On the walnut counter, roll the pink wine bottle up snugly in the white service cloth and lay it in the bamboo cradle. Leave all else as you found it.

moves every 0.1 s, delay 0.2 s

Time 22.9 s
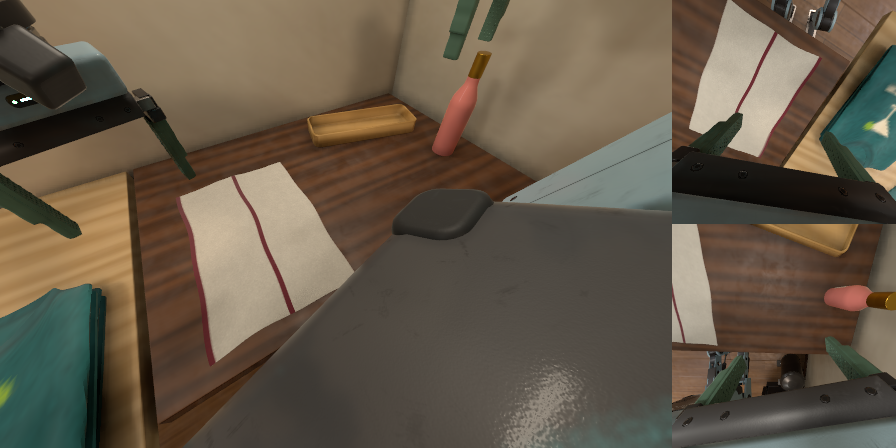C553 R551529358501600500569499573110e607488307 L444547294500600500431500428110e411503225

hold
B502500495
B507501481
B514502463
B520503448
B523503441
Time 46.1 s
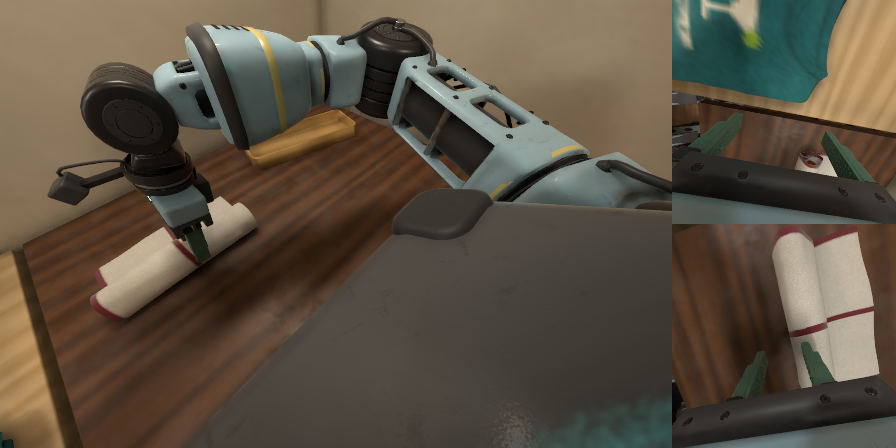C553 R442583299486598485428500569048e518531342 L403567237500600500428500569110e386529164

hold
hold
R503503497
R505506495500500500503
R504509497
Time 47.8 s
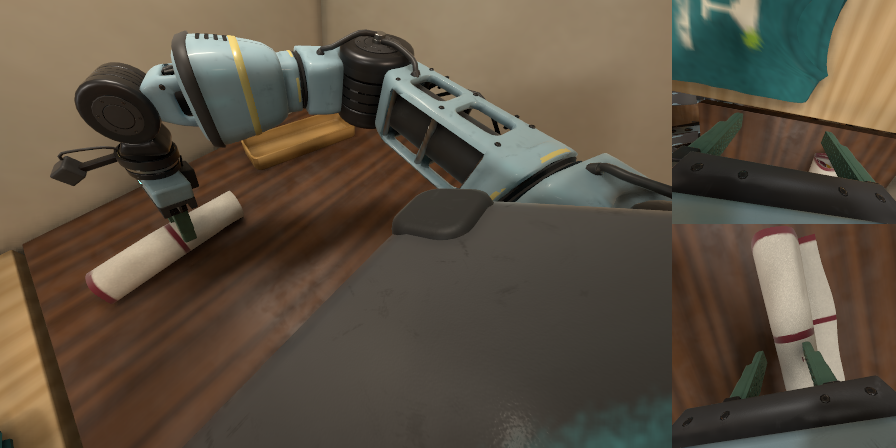C553 R427586313482598489428494569051e511534338 L403567237499600500428500569110e386529164

R479494521504500504500
R479493521505500505500
R478496522505500505500e489496492
R478499522505500505500e490496492
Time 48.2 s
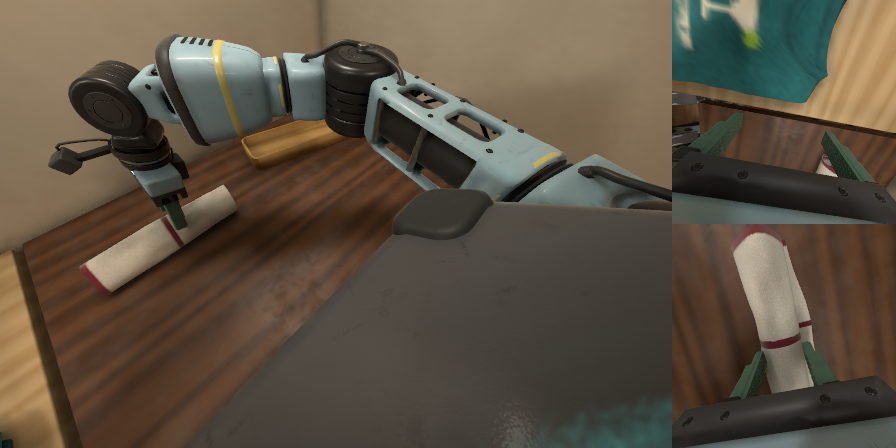C553 R418585322478597493428489568051e506535335 L403567237499600500428500569110e386529164

R478502522505501505500
R478504521505501505500
R478505520504500505500
R482501516503500503500
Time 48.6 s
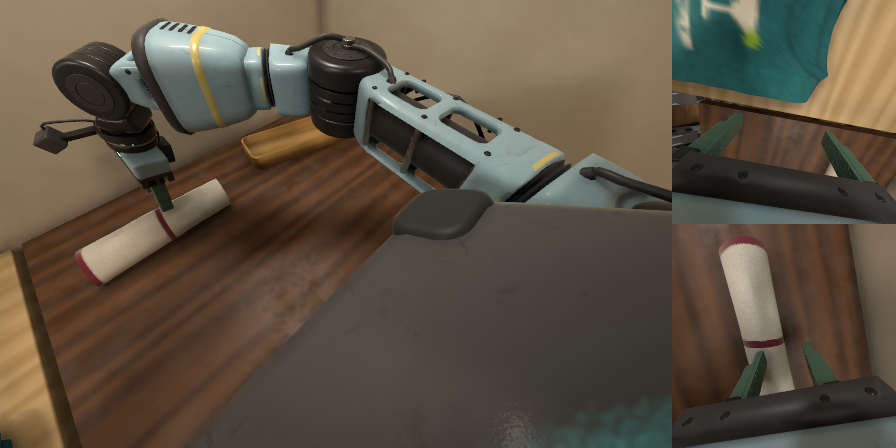C553 R409583331471596499429479568050e500533331 L403567237499600500428500569110e386529164

R488495511
R495490504
R503488497500500501500
R515491485497500498500
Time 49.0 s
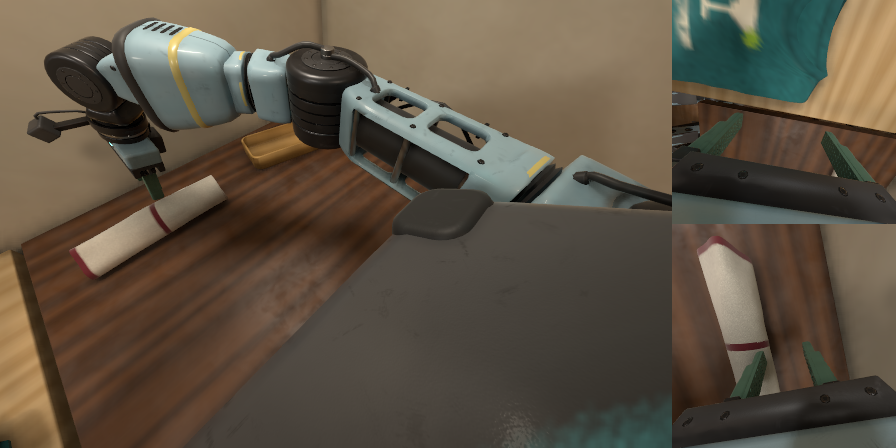C553 R402581337469595502430475567051e496533327 L403567237500600500428500569110e386529164

R525495476494500496512
R532499469492499495500e524496519
R535503466491499494528e522497517
R532507469493500494500
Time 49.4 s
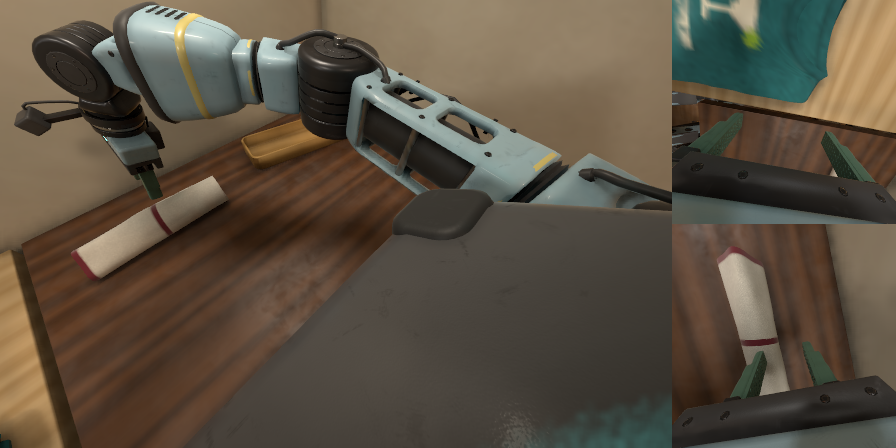C553 R410578329472596497429482568057e504531333 L403567237500600500428500569110e386529164

R525510475495500496508
R516512484
R509509492498500499500
R504505496
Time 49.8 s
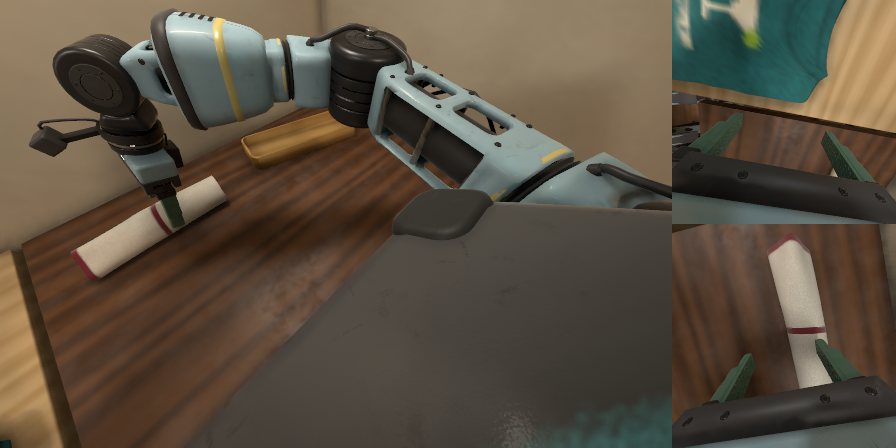C553 R423581317478597488428492569084e511533338 L403567237500600500428500569110e386529164

hold
hold
hold
R503503498
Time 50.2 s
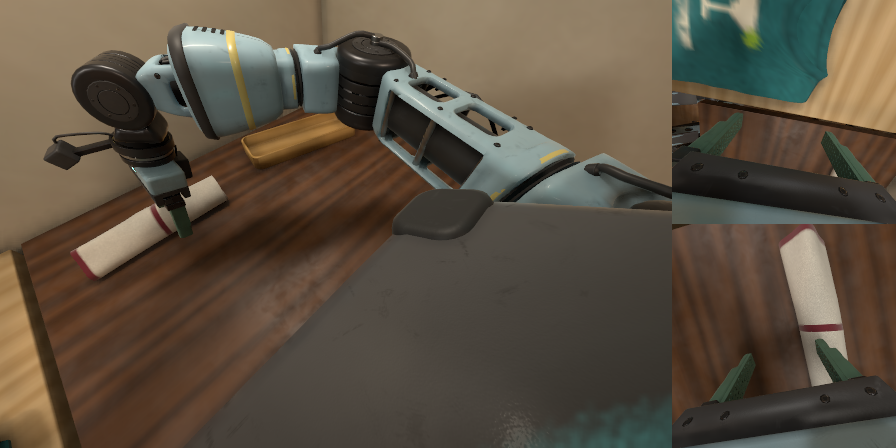C553 R424583316478597487428493569084e511534339 L403567237500600500428500569110e386529164

R505507495
R504510496
R500511500
R493506507
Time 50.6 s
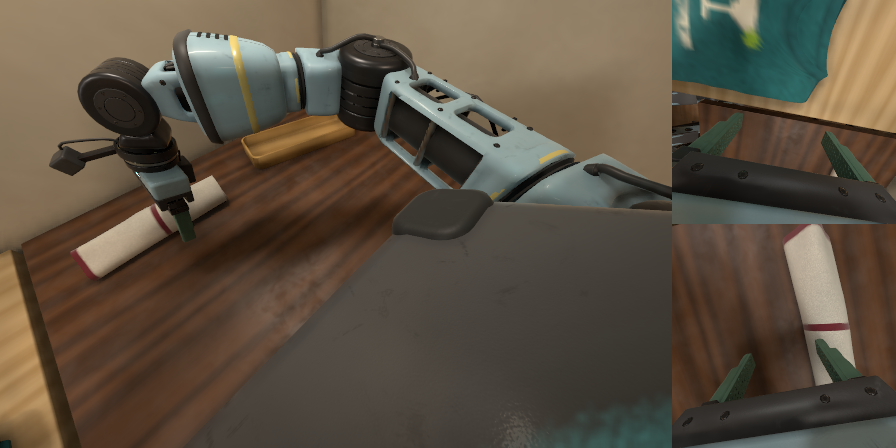C553 R426586314478597487428493569084e512535339 L403567237499600500428500569110e386529164

R487500514
R483500517
R482501518e485499490
R482503518e482498488
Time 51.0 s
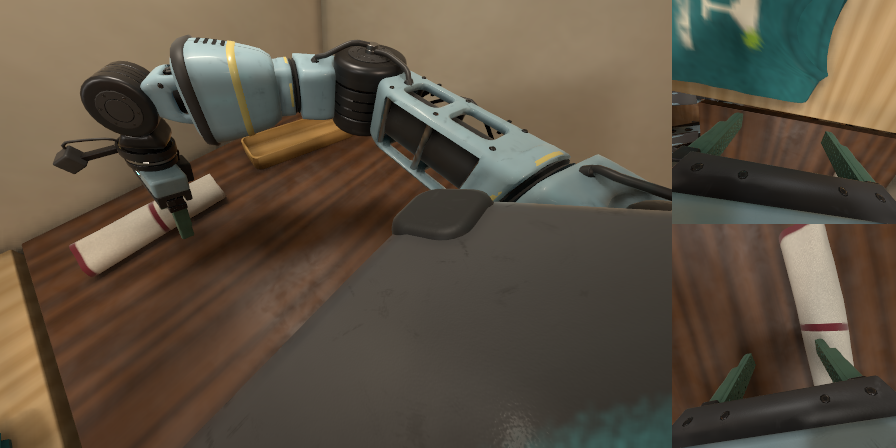C553 R420586319478597487428492569084e509536337 L403567237499600500428500569110e386529164

R482504517
R481505517
R483506516
R490506510
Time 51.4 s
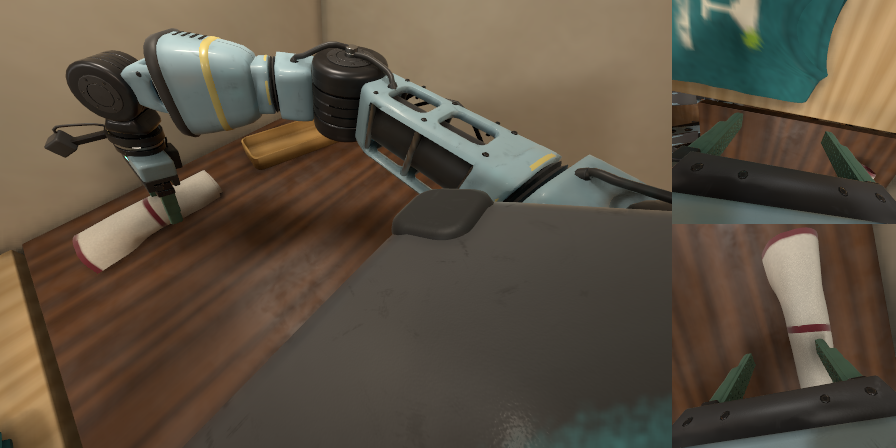C553 R412585327478597488428492569084e501536332 L403567237499600500428500569110e386529164

R497505503
R500498499
R501492499
R501487498
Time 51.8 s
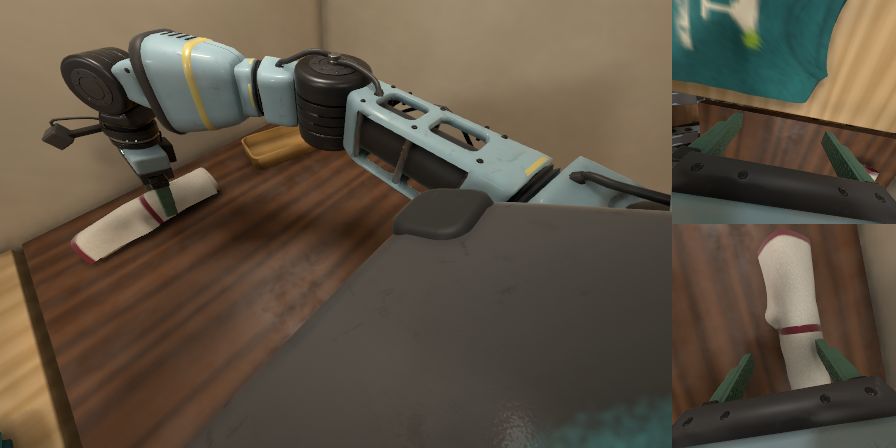C553 R410585330478597488428492569084e498536329 L403567237499600500428500569110e386529164

R502486498
R500486503503500499500
R496488510507500498500
R493493512508500498500
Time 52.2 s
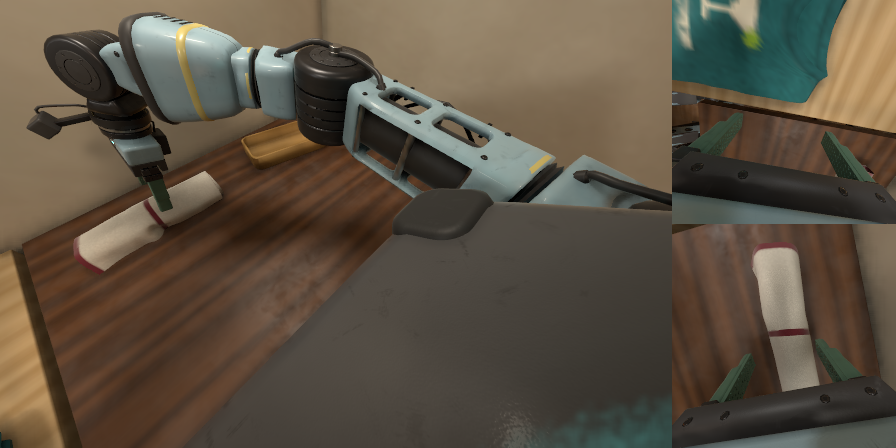C553 R410579330479597489428492569084e498533328 L403567237499600500428500569110e386529164

R493497512507501499500
R496500508505501500500
R499500503502500500500
hold
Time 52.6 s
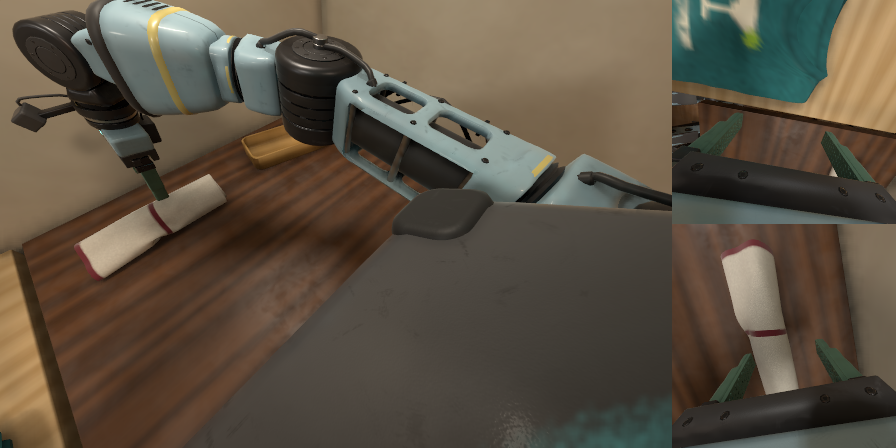C553 R408577334481598499429486569084e494531324 L403567237500600500428500569110e386529164

hold
R500500500
hold
R502500499
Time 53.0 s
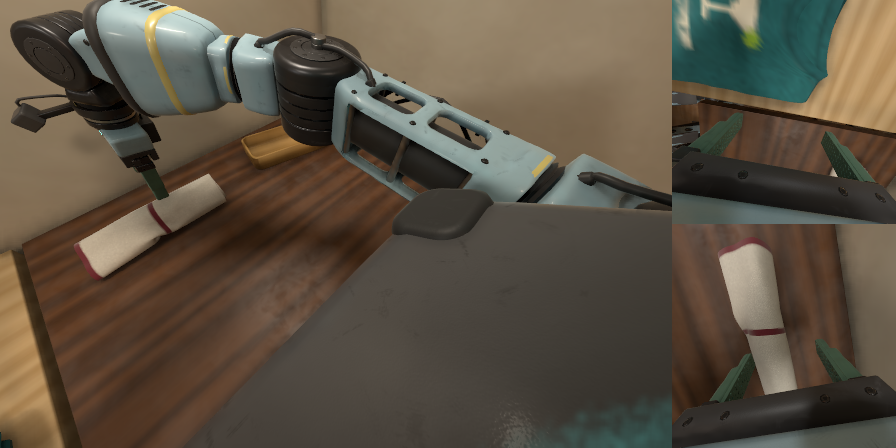C553 R408577334481598499428486568084e494531324 L403567237500600500428500569110e386529164

R510502489497500499500
R518504479494500499500e518499518
R522505475492500499500
R522505474492500499500
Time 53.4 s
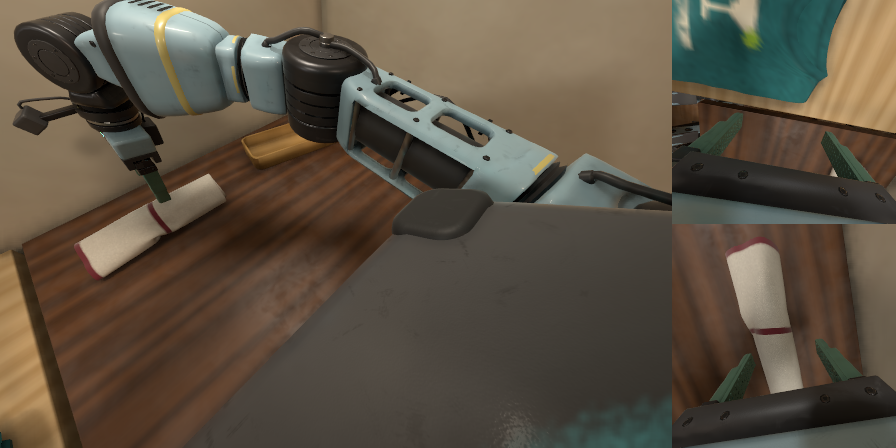C553 R412579330482598495428490569084e499531329 L403567237500600500428500569110e386529164

R521507474492499499500
R519507477493499499500
R511513487495500499500
R503518497
